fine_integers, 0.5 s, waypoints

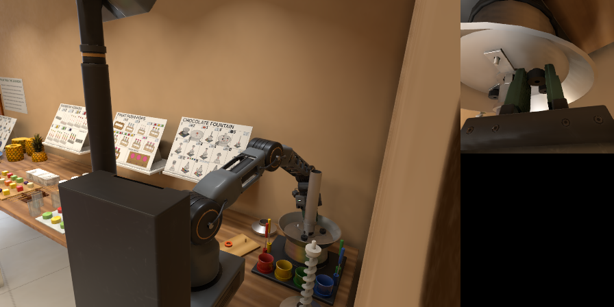R 604 -218 152, -17 -25 -95, 83 -56 0, 23. Base. Camera -481 -359 727, 86 42 -28, 44 -90 4
60419,-21783,15178,26248,13876,-4065,2283,0,0,0

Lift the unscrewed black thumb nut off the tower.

60594,-22468,13610,26790,12962,-4159,1592,-13,0,-1
